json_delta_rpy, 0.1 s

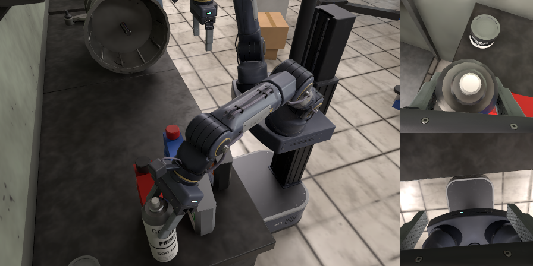R 377 9 315, 0 0 -100, 0 -100 0, 110. L 676 538 189, 58 15 -80, 25 -97 0, 65. Camera 695 876 751, -24 -69 -69, -94 34 0

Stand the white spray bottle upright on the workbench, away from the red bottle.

{"left": {"position": {"x": -0.2, "y": -0.1, "z": 8.1}, "grip": 0.50}}
